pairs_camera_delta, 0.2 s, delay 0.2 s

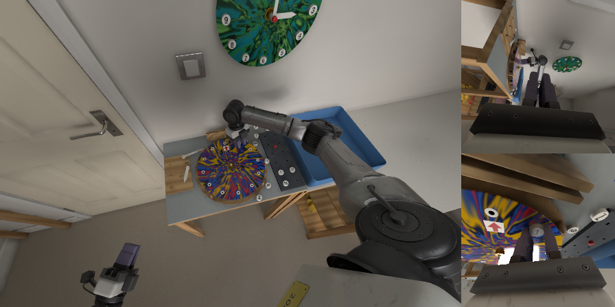R 43 -51 789, 17 66 73, 76 -56 33, 22. L -296 285 499, 21 -85 48, 0 -49 -87, 8. Base. Head -43 59. Camera 692, 0 -51 -86

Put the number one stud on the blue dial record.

R: position x=+0 y=+0 z=+0 rotation rx=+0.0 ry=+0.1 rz=+0.0 grip=+12 | L: position x=+0 y=+0 z=+0 grip=+1 | base forward=+0 left=+0 turn_left=+0.0 | head pan=-0.1 tilt=+0.0
